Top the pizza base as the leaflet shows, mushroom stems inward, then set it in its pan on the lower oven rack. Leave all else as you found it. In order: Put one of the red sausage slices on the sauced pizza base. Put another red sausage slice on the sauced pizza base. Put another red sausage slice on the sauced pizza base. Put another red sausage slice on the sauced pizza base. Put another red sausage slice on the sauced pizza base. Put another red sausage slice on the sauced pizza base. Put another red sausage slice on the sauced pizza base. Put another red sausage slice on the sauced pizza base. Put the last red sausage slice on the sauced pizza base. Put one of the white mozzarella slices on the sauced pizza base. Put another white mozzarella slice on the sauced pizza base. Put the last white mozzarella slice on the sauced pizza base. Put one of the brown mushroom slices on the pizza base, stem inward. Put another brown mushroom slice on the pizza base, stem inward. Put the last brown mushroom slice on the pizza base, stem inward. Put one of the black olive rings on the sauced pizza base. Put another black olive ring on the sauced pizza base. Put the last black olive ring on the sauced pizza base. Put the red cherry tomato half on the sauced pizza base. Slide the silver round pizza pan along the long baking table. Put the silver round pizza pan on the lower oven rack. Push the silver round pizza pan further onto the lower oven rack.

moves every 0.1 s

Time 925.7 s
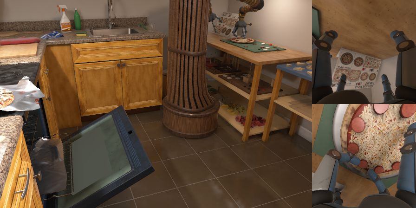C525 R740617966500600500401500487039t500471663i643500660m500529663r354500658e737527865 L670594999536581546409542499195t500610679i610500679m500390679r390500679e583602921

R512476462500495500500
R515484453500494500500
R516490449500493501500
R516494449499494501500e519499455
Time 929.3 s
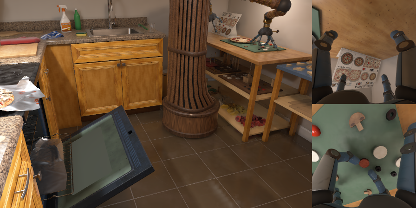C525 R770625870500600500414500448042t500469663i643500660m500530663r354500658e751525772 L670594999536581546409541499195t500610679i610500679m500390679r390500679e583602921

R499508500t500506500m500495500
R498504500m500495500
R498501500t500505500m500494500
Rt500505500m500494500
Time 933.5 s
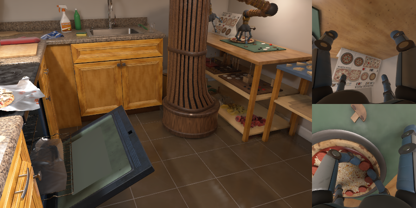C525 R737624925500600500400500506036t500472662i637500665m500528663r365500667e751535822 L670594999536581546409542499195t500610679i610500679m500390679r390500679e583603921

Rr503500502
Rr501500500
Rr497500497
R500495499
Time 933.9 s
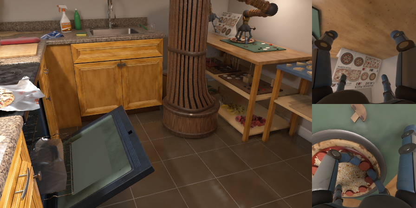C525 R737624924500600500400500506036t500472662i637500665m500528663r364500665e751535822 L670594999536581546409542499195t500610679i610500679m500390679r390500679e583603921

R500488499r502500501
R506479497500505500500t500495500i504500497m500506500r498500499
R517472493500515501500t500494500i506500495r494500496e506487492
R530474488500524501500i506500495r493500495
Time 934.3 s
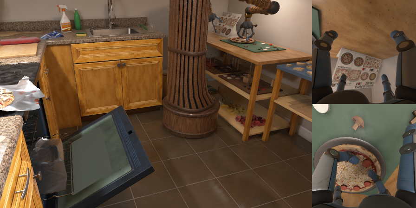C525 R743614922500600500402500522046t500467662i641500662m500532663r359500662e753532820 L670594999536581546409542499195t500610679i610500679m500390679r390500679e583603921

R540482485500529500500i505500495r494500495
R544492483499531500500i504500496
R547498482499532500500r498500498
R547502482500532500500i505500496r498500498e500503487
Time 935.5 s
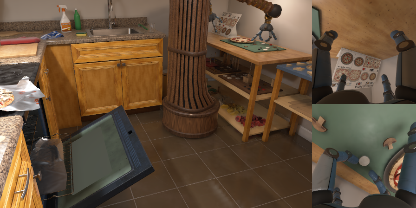C525 R786619906500600500472500596048t500466662i646500658m500533663r356501659e752536808 L670594999536581546409541499195t500610679i610500679m500390679r390500679e583602921

R499500500r498499498
hold
Rr497499497
hold
R499504500
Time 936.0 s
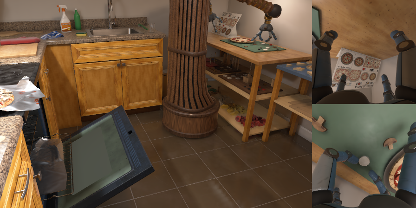C525 R786620906500600500472500596048t500466662i646500658m500533663r356500659e752537808 L670594999536581546409541499195t500610679i610500679m500390679r390500679e583602921

R500512501
R500516501r498500498
R500515501
R500511500t500505500m500495500r498501498e499502506
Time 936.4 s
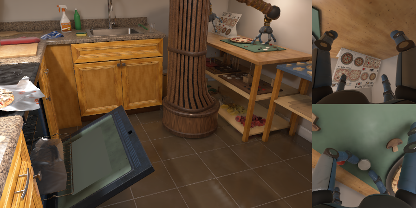C525 R786627906500600500472500596048t500466662i646500658m500533663r356499659e751540809 L670594999536581546409541499195t500610679i610500679m500390679r390500679e583602921

R499507500r497501498
R499503500m500495500
Rm500495500
Rt500505501m500495500r498500498
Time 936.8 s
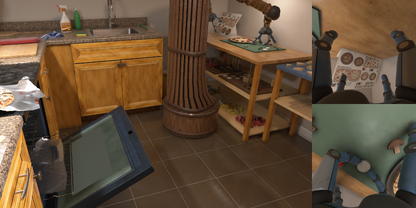C525 R786628906500600500472500596037t500471663i646500658m500527663r356500660e751540809 L670594999536581546409542499195t500610679i610500679m500390679r390500679e583603921

R500499500m500495500
Rt500500499m500498499
Rt500499498i498500502r501500501
Ri496500503m500498497r503500503
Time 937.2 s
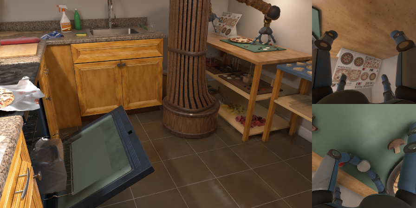C525 R786628906500600500472500596035t500471663i645500658m500526663r357500660e751540809 L670594999536581546409541499195t500610679i610500679m500390679r390500679e583603921

Rt500502499i496500504m500497498r505500504
Ri497500503r502500502
Ri495500504m500498500
Ri498500501r501500500
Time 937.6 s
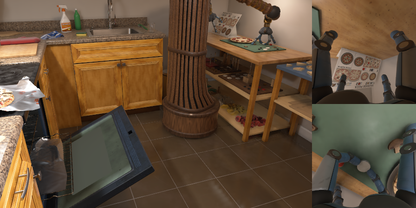C525 R786628906500600500472500596034t500472662i638500664m500526663r360500663e751540809 L670594999536581546409541499195t500610679i610500679m500390679r390500679e583603921

R498498500r500500499
Rm500497499r501500500
Rr502500501
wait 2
R499492500
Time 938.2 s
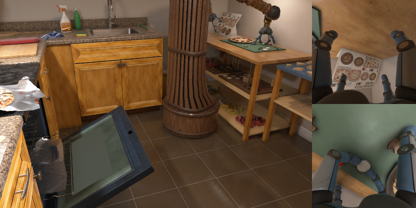C525 R786628906499600500472500596034t500472663i636500666m500525663r363500664e751540809 L670594999536581546409541499195t500610679i610500679m500390679r390500679e583603921

R498483501
R493472507
R486465515
R479468524e504485520
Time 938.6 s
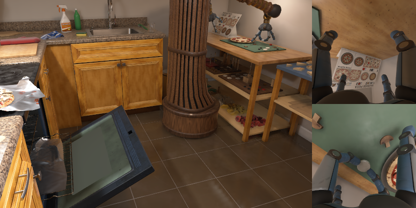C525 R784617910500600500472500596034t500472663i635500667m500525663r363500664e752536810 L670594999536581546409541499195t500610679i610500679m500390679r390500679e583603921

R473476532e501488528
R471483537e498493534
R469489538e496496536
R468494538e493499537
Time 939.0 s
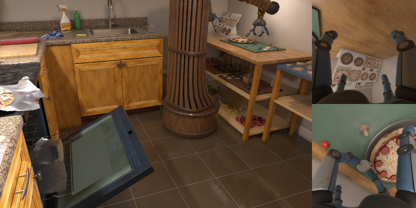C525 R772609925500600500472500596034t500472663i635500667m500525663r363500664e752532823 L670594999536581546409541499195t500610679i610500679m500390679r390500679e583603921

R468499538e490502538
R468505537e488503538
R469510536e486505537
R475516530e486506532
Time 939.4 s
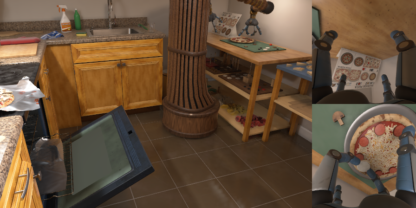C525 R758611942500600499472501596034t500472663i635500667m500525663r363500664e748533839 L670594999536581546409541499195t500610679i610500679m500390679r390500679e583602921

R481520522
R489520513501500501500
R495518506500500502500
R498514501500500503500
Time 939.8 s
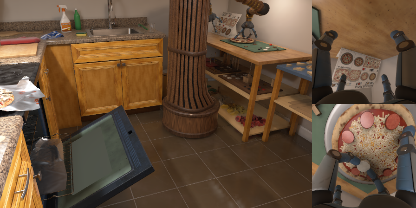C525 R753620950498600499472501596034t500472663i635500667m500525663r363500664e743536847 L670594999536581546409542499195t500610679i610500679m500390679r390500679e583602921

R499509500500500503500t500501500i505500496
R500504499i502500499m500499500
R499501499t500499500i501500500m500501500
Rm500502500
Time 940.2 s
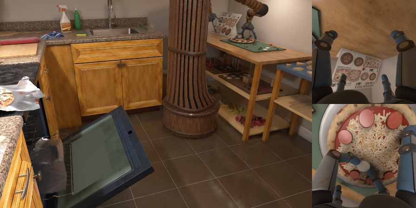C525 R753623950495600499472500596035t500472663i636500666m500526664r363500664e742538848 L670594999536581546409542499195t500610679i610500679m500390679r390500679e583602921

Rt500498500m500502500
Rt500497500m500503500
Ri503500498m500505500r498500499
Rt500499499i507500494m500504499r495500496
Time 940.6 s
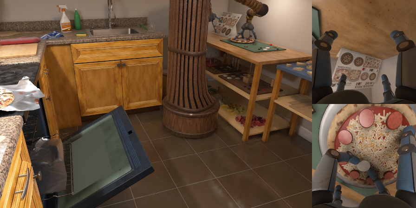C525 R753623950495600499472500596041t500469663i635500667m500529664r363500664e742538848 L670594999536581546409542499195t500610679i610500679m500390679r390500679e583602921

Rm500502499r493500495
Rt500501500i508500494r494500495
Rt500500501r496500497
R500500499i503500497
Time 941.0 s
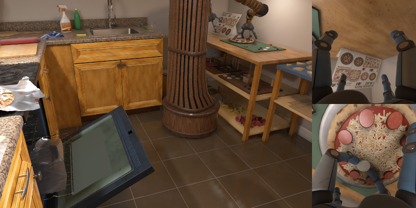C525 R753623950495600499472500596043t500469663i645500659m500531663r356500659e742538848 L670594999536581546409542499195t500610679i610500679m500390679r390500679e583602921

R500500498i501500499r499500499
Ri503500497
Ri505500496
hold
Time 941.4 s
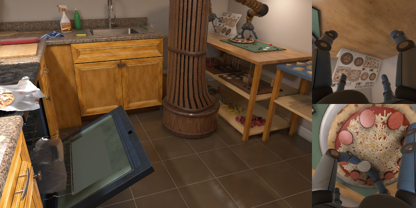C525 R753624949495600499472500596043t500469663i644500660m500531663r355500658e742538848 L670594999536581546409542499195t500610679i610500679m500390679r390500679e583602921

Ri502500498
R499495499500500499500r499500500
R499487499501500496500
R502480490502501495500t500498500m500503500
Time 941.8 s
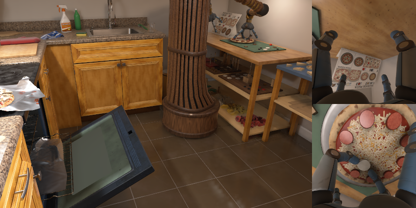C525 R753621950498600499472500596043t500469663i646500658m500531663r354500657e743537847 L670594999536581546409542499195t500610679i610500679m500390679r390500679e583602921

R506474474501502498500e515491474
R511476459500503500500m500502500e517492463
R513483451500504500500e515498456
R513491447499505501500e511504452
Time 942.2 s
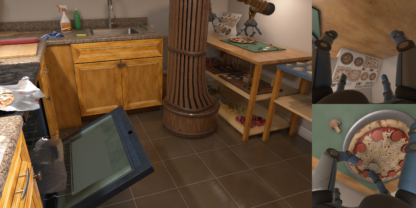C525 R757612934501600501476499597048t500467663i646500658m500534663r354500657e750535829 L670594999536581546409542499195t500610679i610500679m500390679r390500679e583602921

R514495446499504501500e508504452
R514497446499504501500e505504452
R514498446499504501500e502504452
R513500446499504501500e499504453
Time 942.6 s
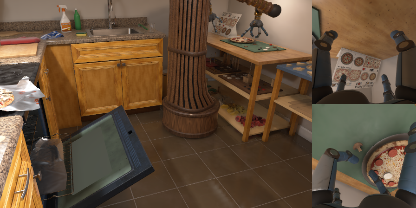C525 R763610910501600501483499598048t500467663i646500658m500534663r354500657e752537806 L670594999536581546409542499195t500610679i610500679m500390679r390500679e583603921

R514501446499504501500e497503453
R514503446499504501500e495503454
R513504446499504500500e493503455
R513504447499504500500e490503456
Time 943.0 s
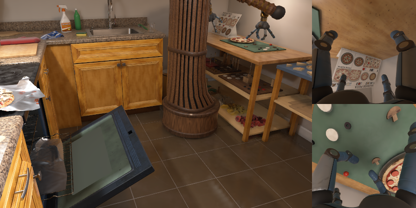C525 R769612886500600501489499599048t500467663i646500658m500534663r354500657e749538783 L670594999536581546409542499195t500610679i610500679m500390679r390500679e583603921

R513505447499504501500e488502458
R512506450499504501500e488501462
R511508455499504500500e488502467
R509510464499504500500e489503475
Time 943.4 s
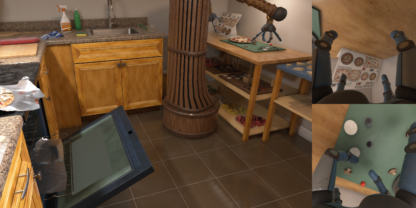C525 R774615864500600501495499600048t500467663i646500658m500534663r354500657e743540764 L670594999536581546409542499195t500610679i610500679m500390679r390500679e583603921

R506510474499503500500
R503509485
R500506494
R499502499500501500500
